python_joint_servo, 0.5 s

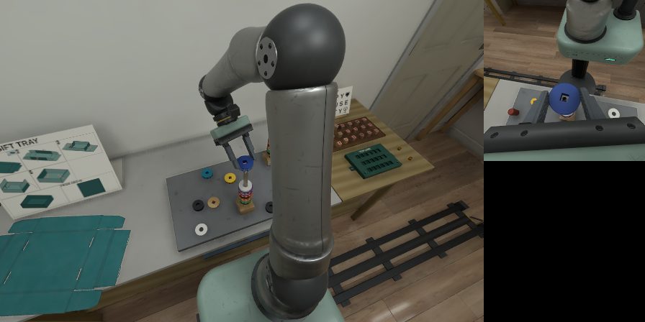R joints 11 23 18 110 -12 93 -3, 361 -8 331, -67 -18 -72, -27 96 0, 50. Torso joints 583. Base. Head -19 52. Camera 4 125 818, 58 -20 -79, -33 -94 0
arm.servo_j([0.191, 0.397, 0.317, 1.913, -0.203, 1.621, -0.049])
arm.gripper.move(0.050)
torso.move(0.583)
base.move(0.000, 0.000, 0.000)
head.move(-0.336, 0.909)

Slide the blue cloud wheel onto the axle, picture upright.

arm.servo_j([0.177, 0.405, 0.326, 1.941, -0.247, 1.589, -0.077])
arm.gripper.move(0.040)
head.move(-0.339, 0.908)
